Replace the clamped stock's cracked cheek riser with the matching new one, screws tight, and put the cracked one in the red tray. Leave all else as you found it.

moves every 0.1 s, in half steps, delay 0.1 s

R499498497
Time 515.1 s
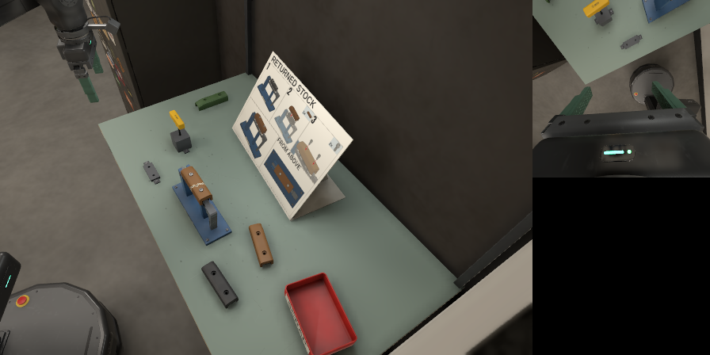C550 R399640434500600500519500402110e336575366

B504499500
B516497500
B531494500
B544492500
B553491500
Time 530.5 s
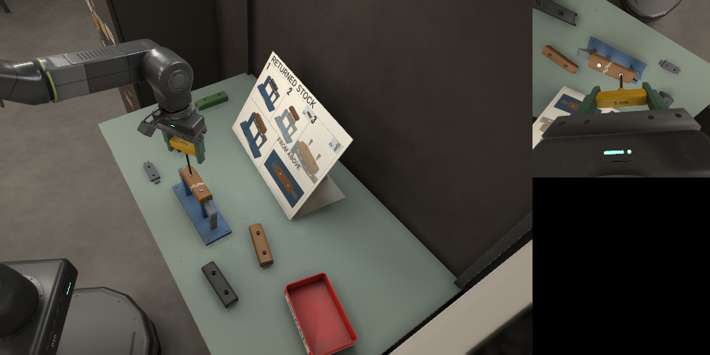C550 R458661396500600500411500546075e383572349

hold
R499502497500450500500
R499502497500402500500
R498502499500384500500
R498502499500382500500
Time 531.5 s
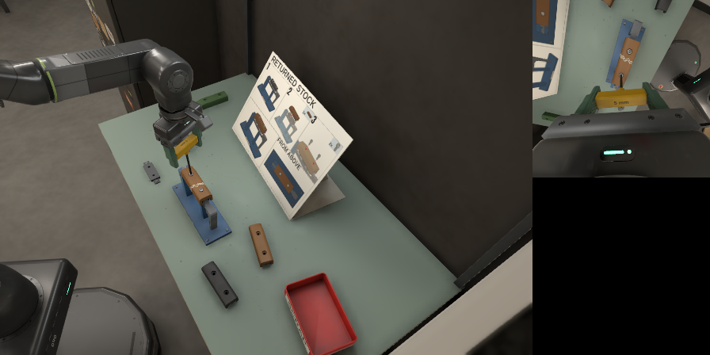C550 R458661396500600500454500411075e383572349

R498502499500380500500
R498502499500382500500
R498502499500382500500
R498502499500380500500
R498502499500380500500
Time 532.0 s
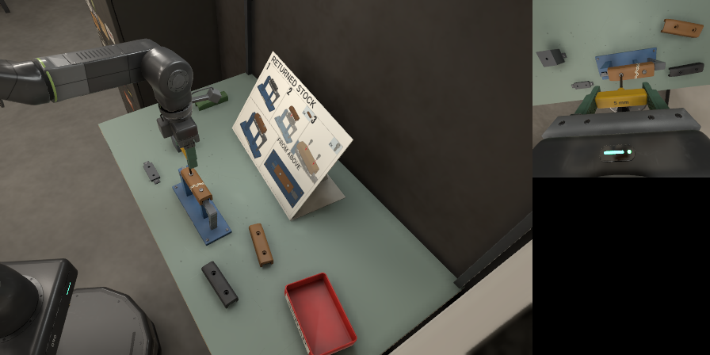C550 R458661396500600500559500419075e383572349

R498502499500380500500
R498502499500382500500
R499502497500382500500
R499502497500380500500
R499502497500380500500
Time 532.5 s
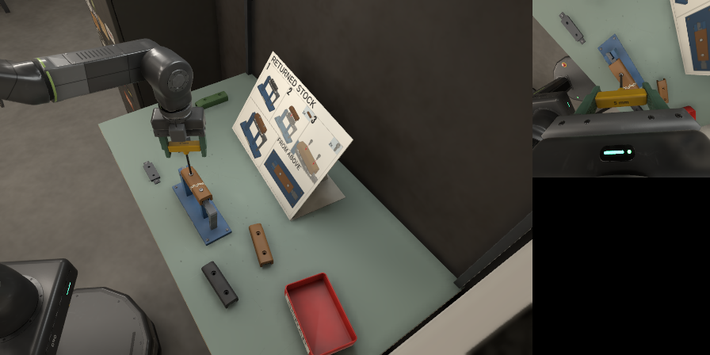C550 R458661396500600500599500516075e383572349

R498502499500382500500
R498502499500382500500
R498502499500380500500
R499502497500380500500
R499502497500382500500
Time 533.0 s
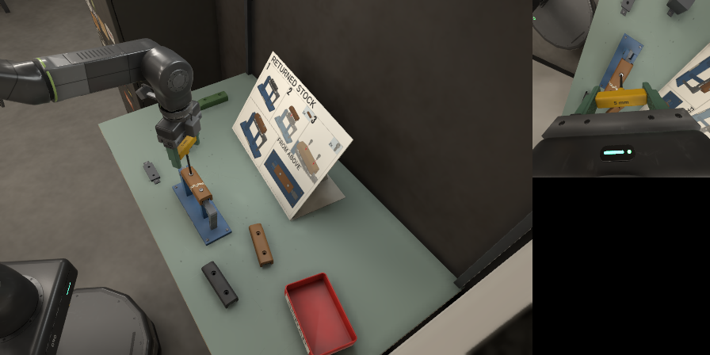C550 R458661396500600500529500596075e383572349

R499502497500382500500
R499502497500388500500
R499502497500430500500
R499502497500474500500
hold
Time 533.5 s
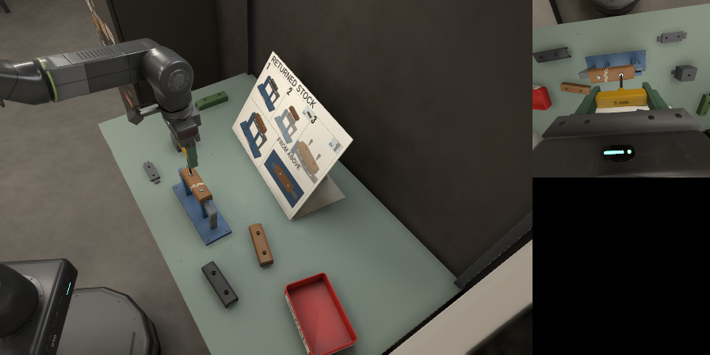C550 R458661396500600500447500585075e383572349

hold
R499492497500506500500
R499482497500518500500
R498482499500556500500
R497492498500594500500
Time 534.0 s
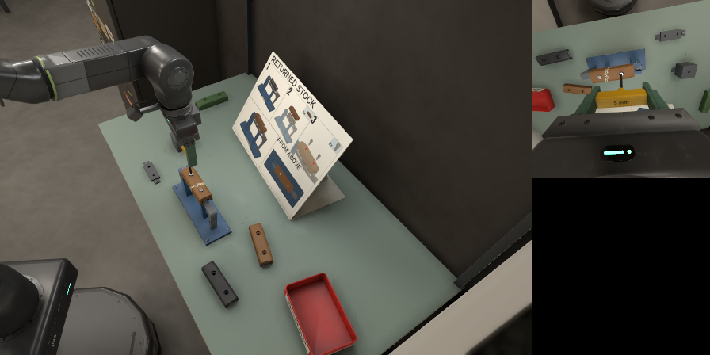C550 R458658396500600500456500590075e383572349

R498498499500612500500
R499498497500616500500
R499498497500616500500
R498498499498616499500
R498500499498616499500
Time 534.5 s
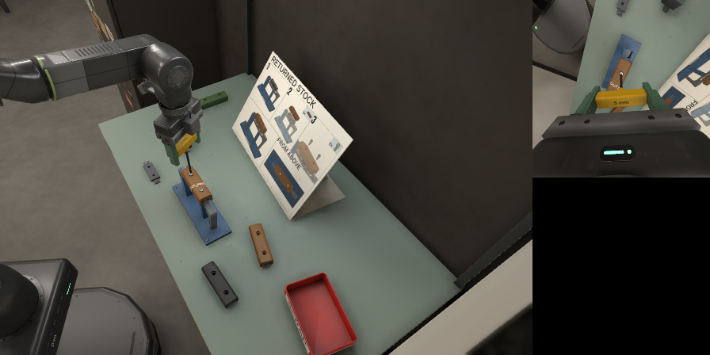C550 R458658396500600500556500583075e383572349

R498500499500614500500
R498498496500614500500
R498498496500616500500
R499500497500616500500
R499500497500616500500
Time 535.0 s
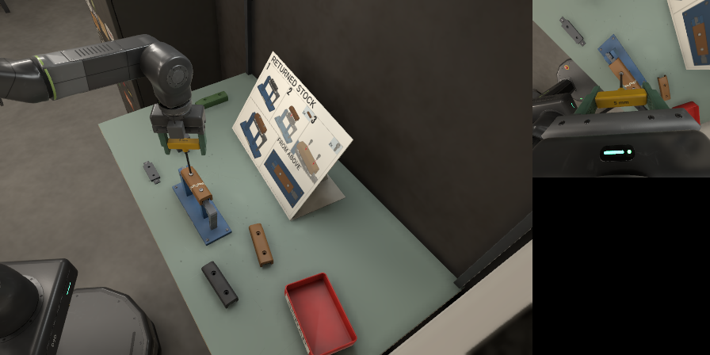C550 R458658396500600500599500489075e383572349

R498498499500616500500
R498498499501616498500
R498498499501616498500
R498500496500616500500
R499500497500616500500
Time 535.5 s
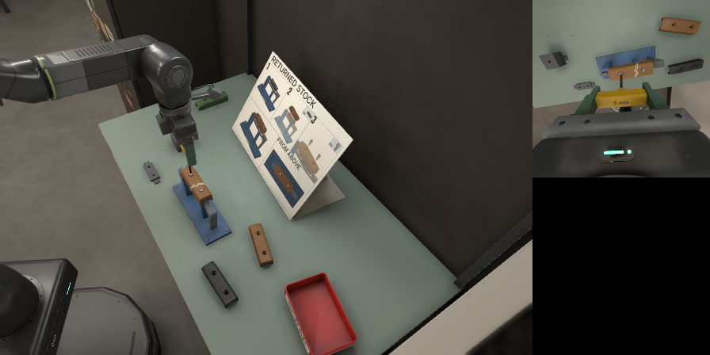C550 R458659396500600500536500407075e383572349

R499500497500616500500
R498498499500616500500
R497498498501616498500
R498498496501616498500
R499498497500616500500
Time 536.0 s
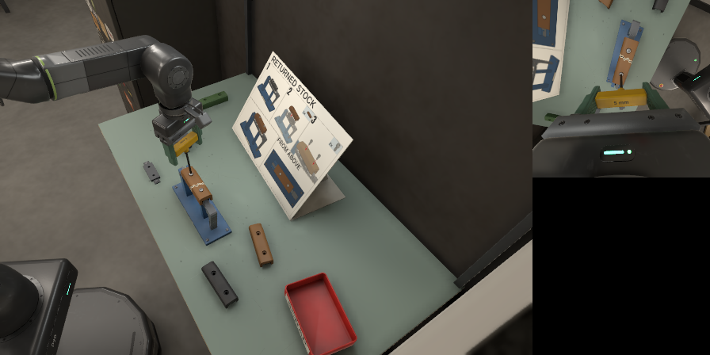C550 R458659396500600500433500425075e383572349

R499500497500616500500
R498500499500608500500
R497498498501568498500
hold
hold
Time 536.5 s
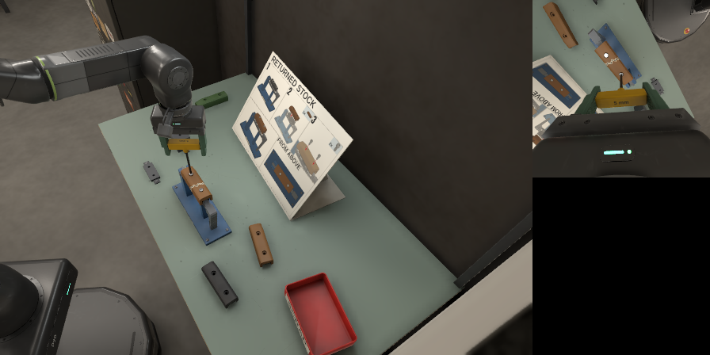C550 R458659396500600500400500500075e383572349

R499498497500500500500
hold
R498506499
R498512499500492500500
R498508499500452500500
R499502497500408500500
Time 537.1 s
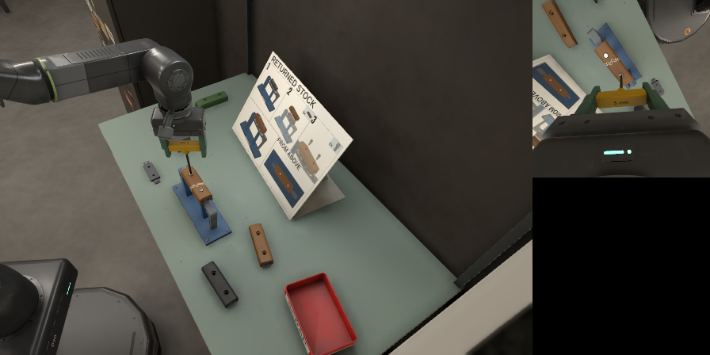C550 R458661396500600500400500494075e383572349

R499502497500386500500
R499502497500382500500
R498502499500382500500
R498502499500382500500
R498502499500382500500
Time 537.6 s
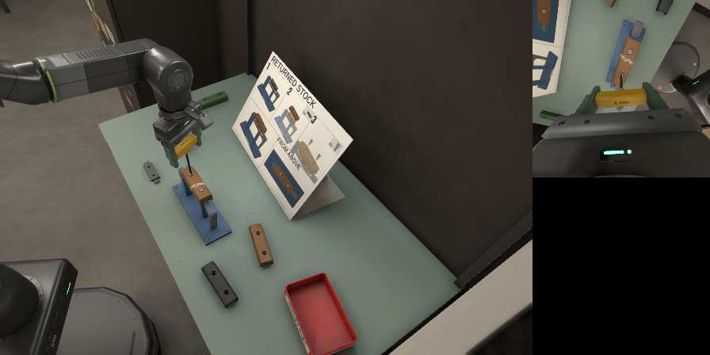C550 R458661396500600500456500410075e383572349

R498502499500382500500
R498502499500382500500
R498502499500382500500
R498502499500382500500
R498502499500382500500
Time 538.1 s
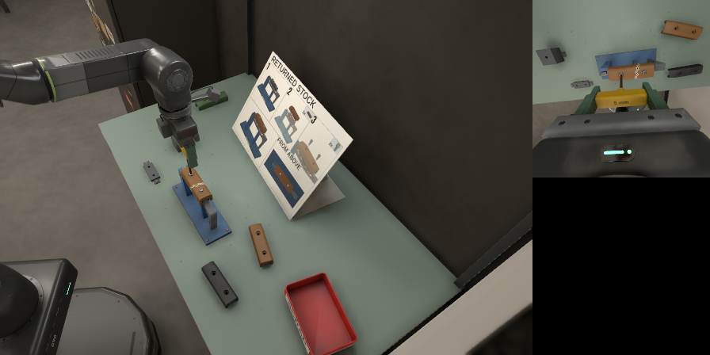C550 R458660396501600500560500420075e383572349

R498502499499382502500
R498502499499382502500
R498502499500382500500
R499502497502382501500
R499502497500382500500
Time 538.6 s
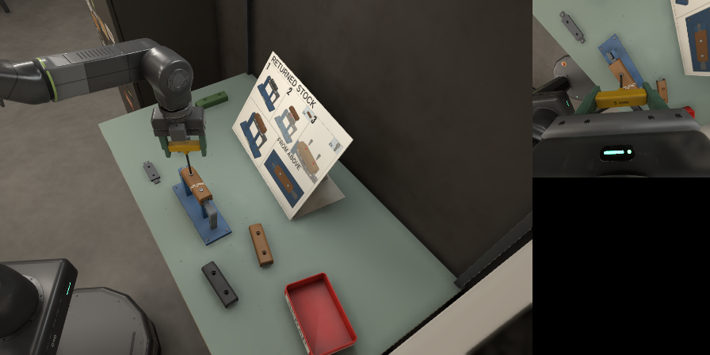C550 R458660396500600500598500517075e383572349

R498502499500382500500
R498502499500382500500
R499502497500382500500
R498502496500380500500
R498502496500380500500
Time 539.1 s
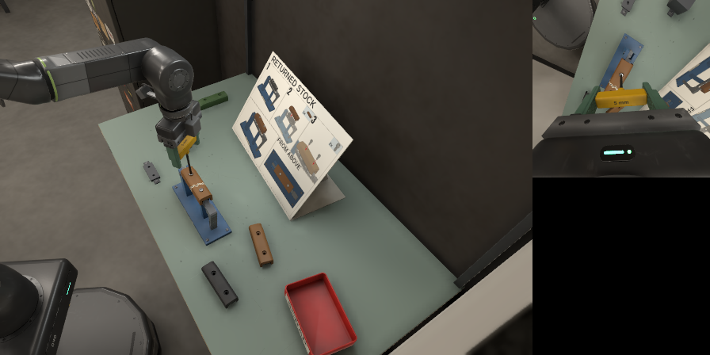C550 R458660396500600500529500596075e383572349

R499502497500382500500
R499502497500390500500
R499502497500432500500
R499502497500476500500
hold
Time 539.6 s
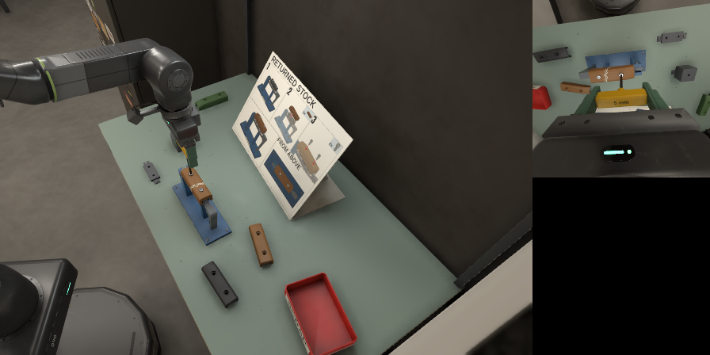C550 R458660396500600500447500585075e383572349

R498502499500498500500
hold
hold
R499492497500506500500
R499482497500520500500
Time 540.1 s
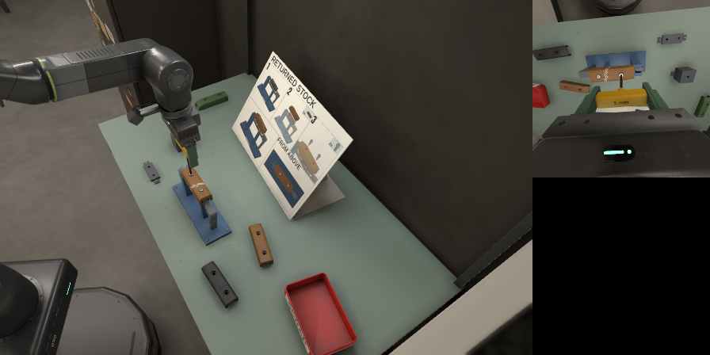C550 R458660396500600500446500584075e383572349

R499482497500558500500
R498492499500594500500
R498498499500612500500
R498498499500614500500
R498498496500616500500
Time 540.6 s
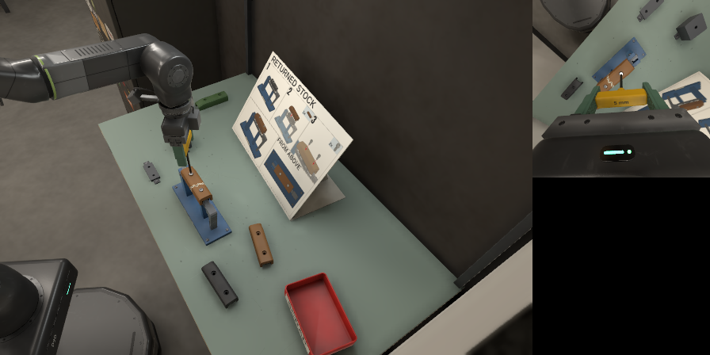C550 R458658396500600500516500599075e383572349

R499500497500616500500
R498500499500616500500
R498498499500616500500
R499498497500616500500
R499500497500614500500
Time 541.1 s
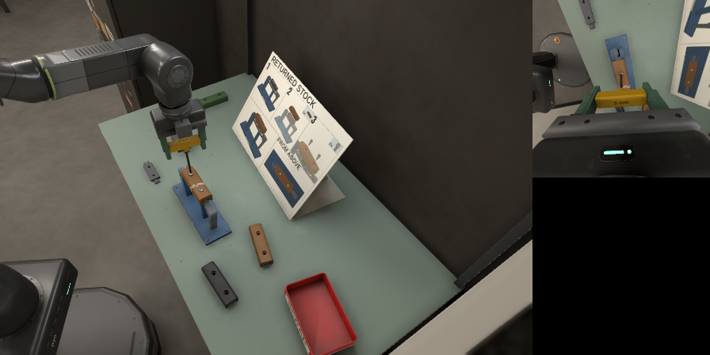C550 R458658396500600500595500531075e383572349

R498500499500614500500
R497498498500616500500
R498498496500616500500
R499498497500616500500
R499500497500616500500
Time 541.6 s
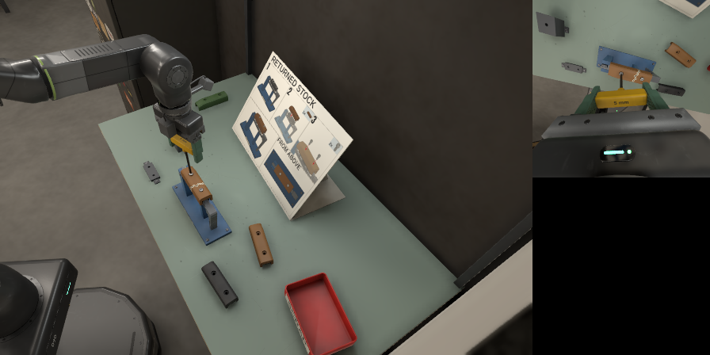C550 R458658396500600500572500431075e383572349

R498500499500616500500
R498498499500616500500
R499498497500616500500
R498498496500616500500
R498500496500616500500
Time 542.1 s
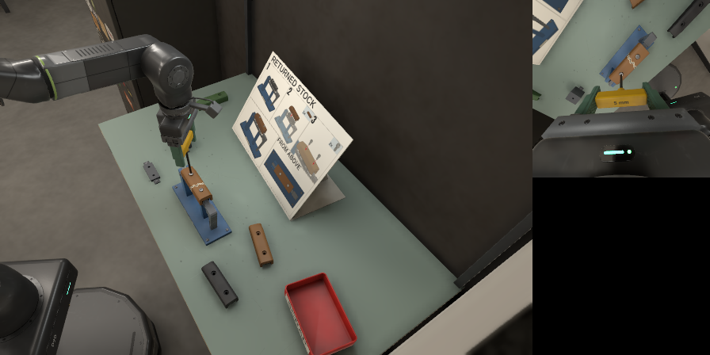C550 R458659396500600500471500404075e383572349

R498500499501616498500
R498500499501616498500
R497498498500616500500
R498498496500608500500
R499498497500568500500
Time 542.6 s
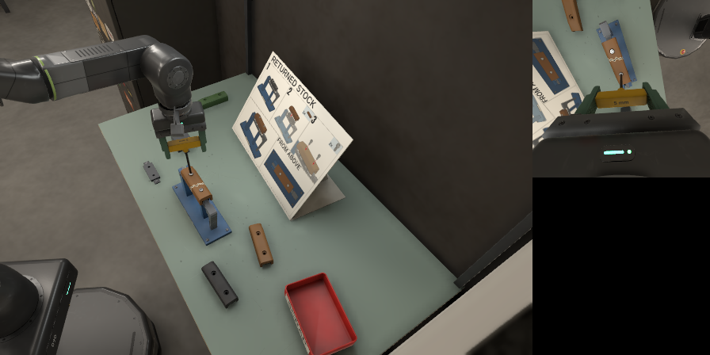C550 R458659396500600500402500481075e383572349

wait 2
R498498499500500500500
hold
R499500497
R499506497
R498512499500492500500
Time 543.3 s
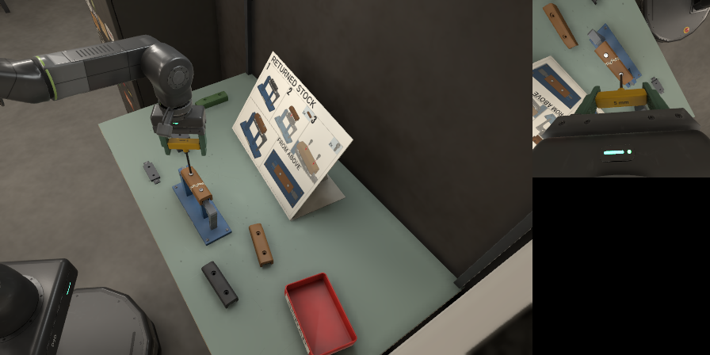C550 R458659396500600500400500500075e383572349

R498508499500452500500
R499502497501408498500
R499502497501388498500
R499502497500382500500
R498502499500382500500
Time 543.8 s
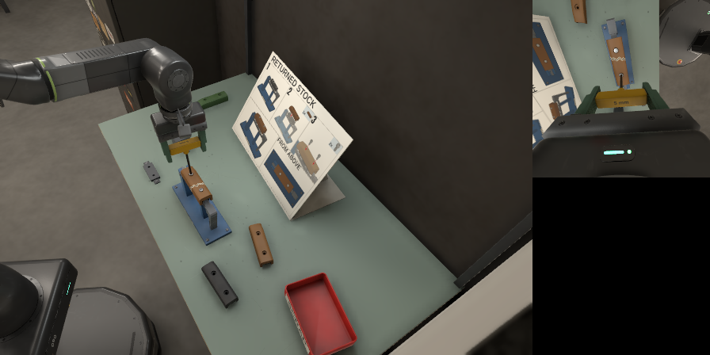C550 R458660396500600500415500447075e383572349

R498502499500382500500
R498502499500382500500
R499502497500382500500
R499502497500382500500
R498502499500382500500
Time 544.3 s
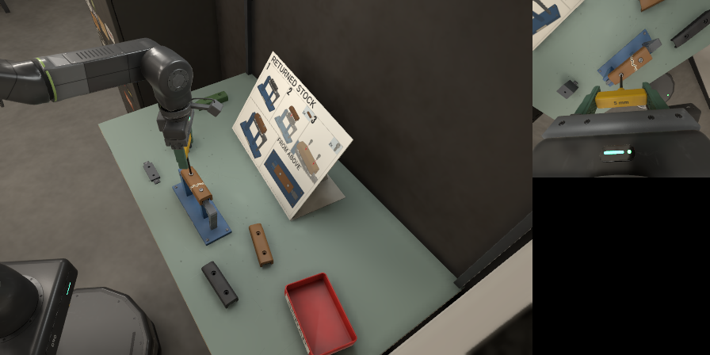C550 R458660396500600500509500400075e383572349

R498502499500382500500
R498502499500382500500
R498502499500382500500
R498502499500380500500
R498502499500380500500
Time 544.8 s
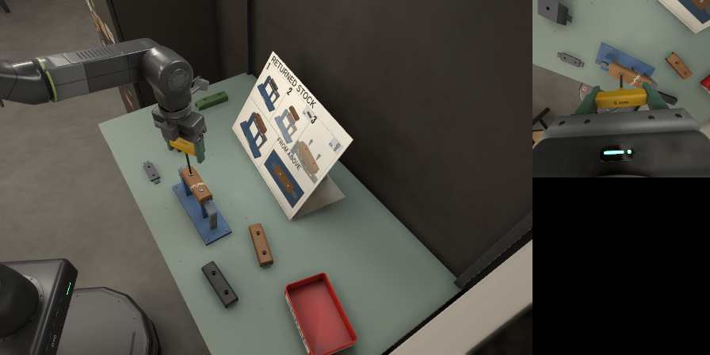C550 R458660396500600500593500463075e383572349

R499502497500382500500
R499502497500382500500
R499502497500382500500
R498502499500382500500
R498502499500382500500
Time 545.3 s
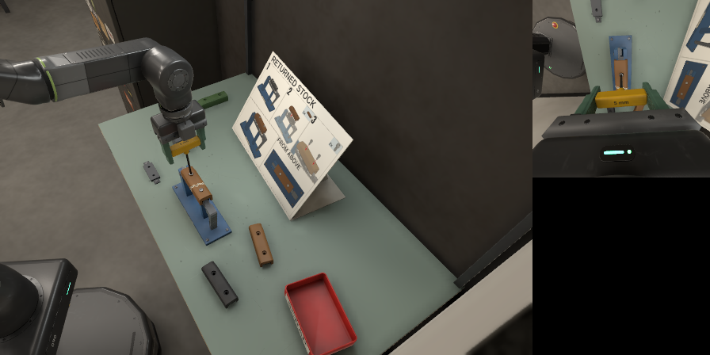C550 R458660396500600500575500567075e383572349

R499502497500382500500
R499502497500382500500
R499502497500382500500
R499502497500390500500
R499502497500430500500
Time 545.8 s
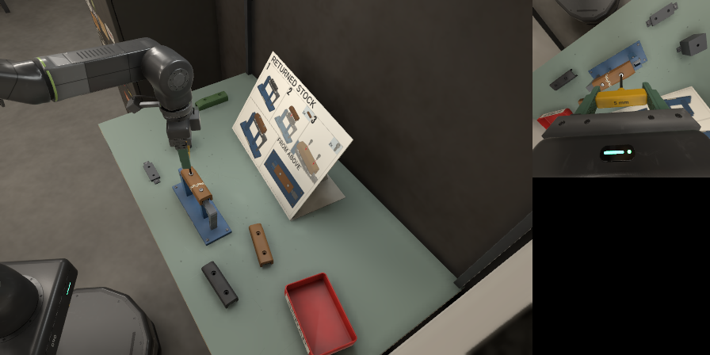C550 R458660396500600500474500597075e383572349

R499502497500474500500
hold
hold
R499492497500506500500
R499482497500518500500
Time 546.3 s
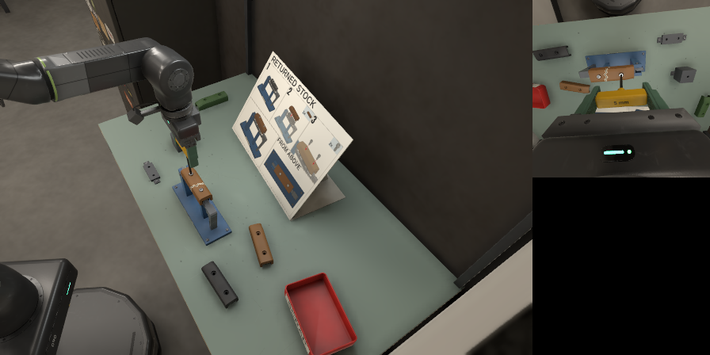C550 R458660396500600500446500584075e383572349

R498482499501556498500
R497492498501594498500
R497498498500612500500
R499498497500616500500
R499498497500616500500
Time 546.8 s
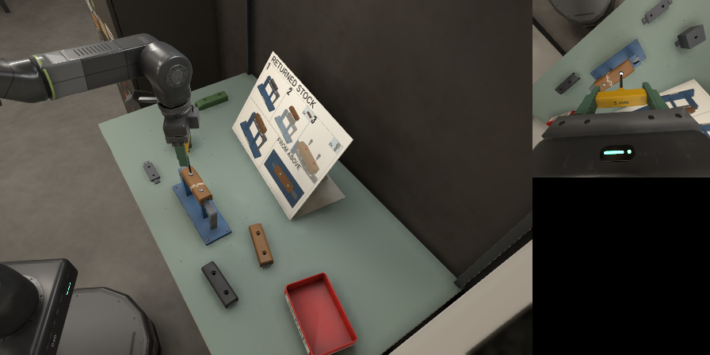C550 R458658396500600500505500600075e382572348

R498498499500616500500
R498500499500616500500
R498500499500616500500
R499500497500616500500
R499498497500614500500
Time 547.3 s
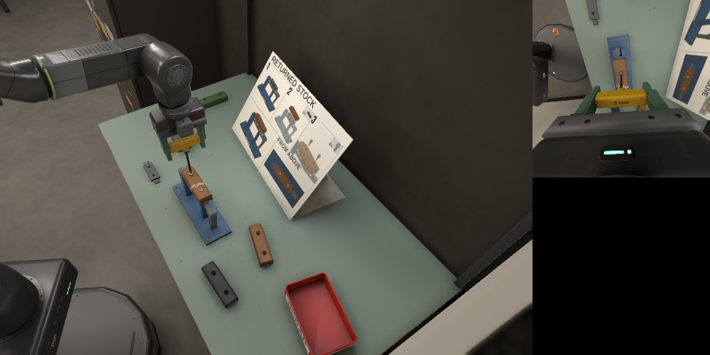C550 R458658396500600500591500541075e383572349

R499498497500616500500
R498498499500616500500
R497500498500616500500
R498500496500616500500
R499498497500616500500
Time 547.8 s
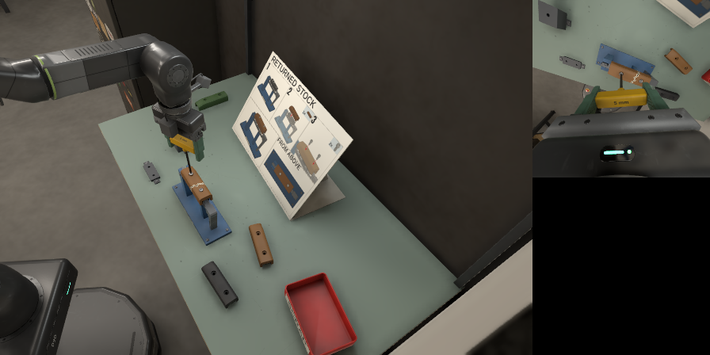C550 R458658396500600500579500439075e383572349

R499498497500616500500
R498500499501616498500
R498500499501616498500
R498498496500616500500
R498498496500616500500
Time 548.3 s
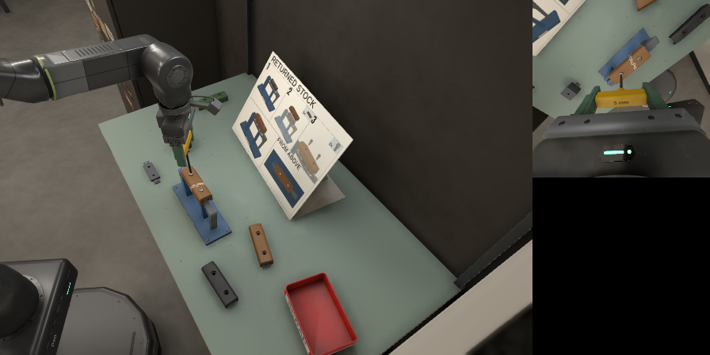C550 R458658396500600500482500402075e383572349

R499498497500614500500
R498498499501614498500
R498500499501616498500
R497498498500608500500
R499498497500568500500
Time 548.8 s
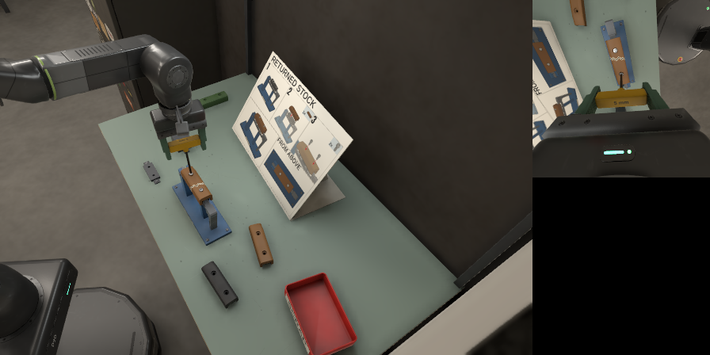C550 R458659396500600500405500470075e383572349

R499498497
R498500499500504500500
R497498498
hold
hold
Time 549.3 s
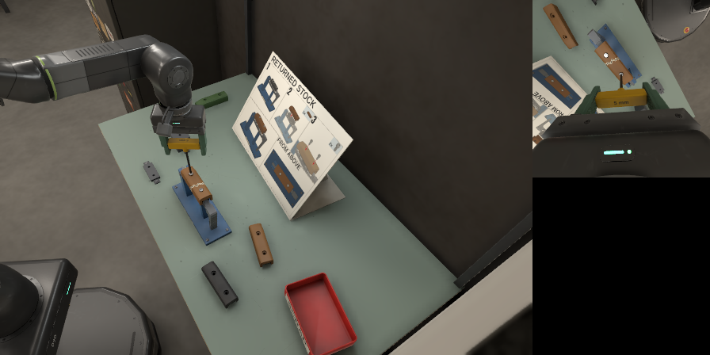C550 R458659396500600500400500500075e383572349

hold
R499506497
R500512500500492500500
R500510500500452500500
R498504499500408500500
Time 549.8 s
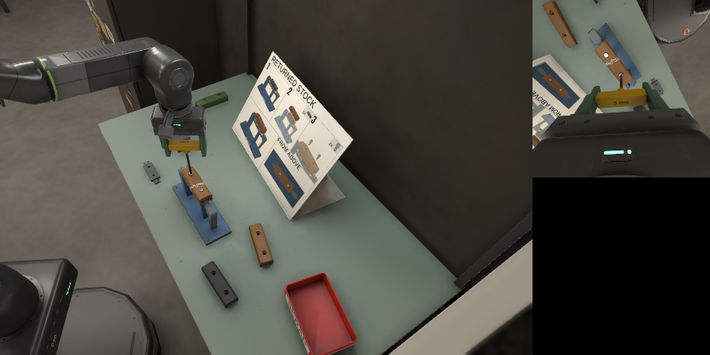C550 R458660396500600499400500493075e383572349

R499502497503388499500
R499502497502382501500
R498502499500382500500
R498502499500382500500
R498502499500382500500
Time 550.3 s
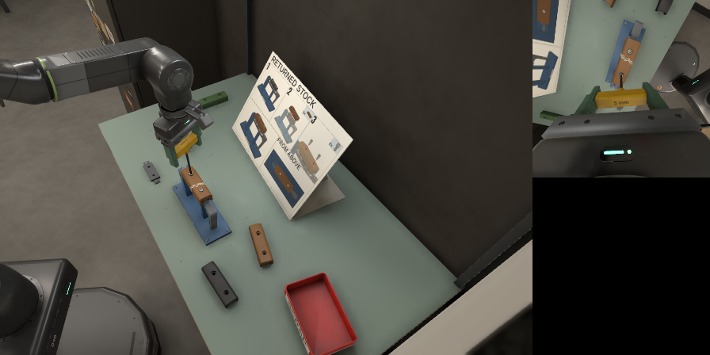C550 R458660396500600500456500410075e383572349

R498502499500382500500
R498502499500382500500
R499502497500382500500
R499502497500382500500
R498502499500382500500
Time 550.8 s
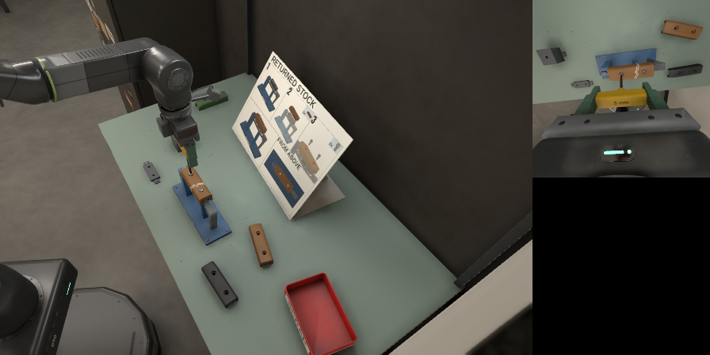C550 R458660396500600500560500420075e383572349

R498502499500382500500
R498502499500382500500
R498502499500382500500
R498502499500382500500
R499502497500380500500
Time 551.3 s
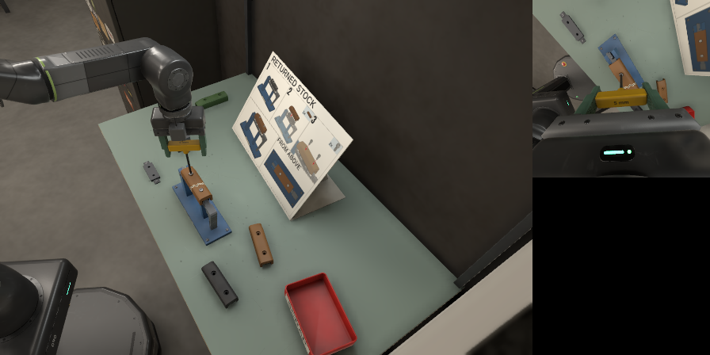C550 R458660396500600500598500517075e383572349

R499502497500380500500
R499502497500382500500
R498502499500382500500
R498502499500382500500
R499502497500382500500
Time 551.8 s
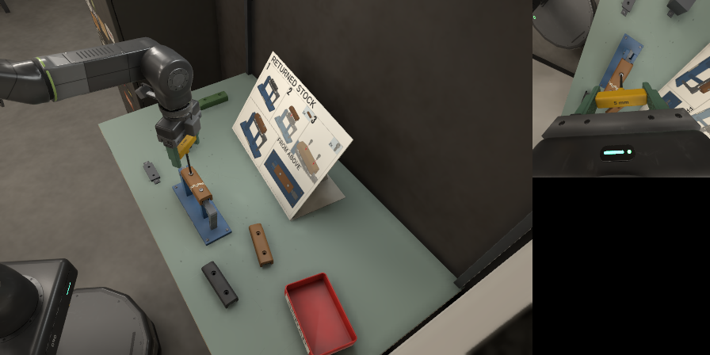C550 R458660396500600500528500596075e383572349

R499502497500382500500
R499502497500390500500
R499502497500432500500
R499502497500474500500
hold
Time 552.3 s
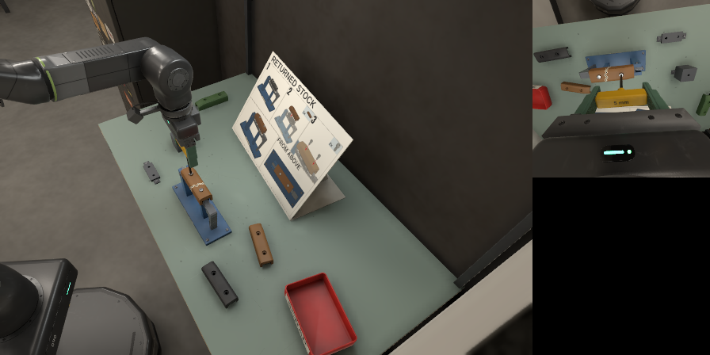C550 R458660396500600500447500585075e383572349

R498502499500500500500
R498500499500502500500
R499490497500506500500
R499482497500518500500
R499482497500556500500
R500488496500596500500
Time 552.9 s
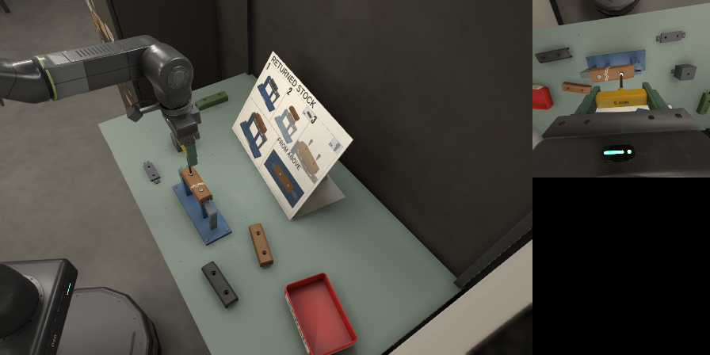C550 R458658396500600500451500587075e383572349

R502492492500614500500
R503494490501616498500
R505496489501616498500
R506496487500616500500
R507496485500616500500
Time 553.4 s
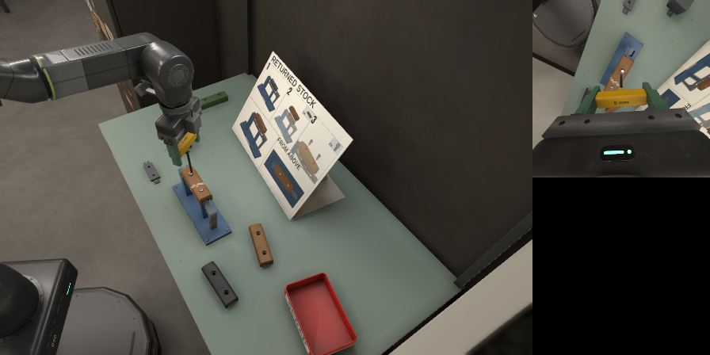C550 R459657394500600500548500588075e383572348

R508496484500616500500
R509496482500616500500
R509496482500616500500
R509498482500616500500
R509500482500616500500
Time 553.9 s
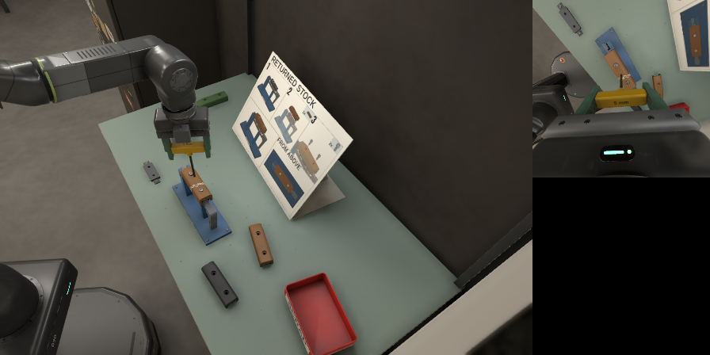C550 R461656390500600500600500498075e384572347

R509500482500616500500
R509500482500616500500
R508500484500616500500
R507500485500616500500
R507502485500618500500
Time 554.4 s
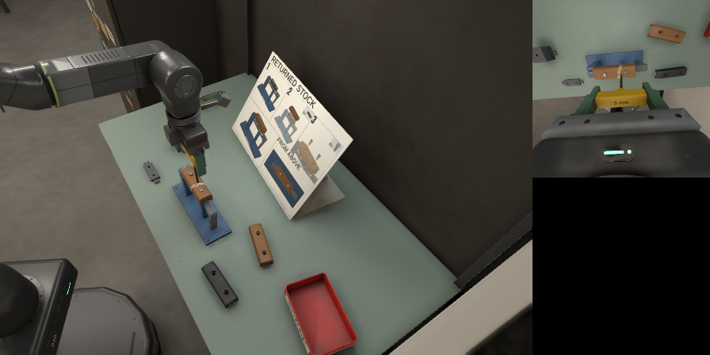C550 R464657386500600500544500410075e385572346

R506502487500618500500
R503502490500616500500
R501502494501616498500
R499502495501616498500
R498502496500616500500
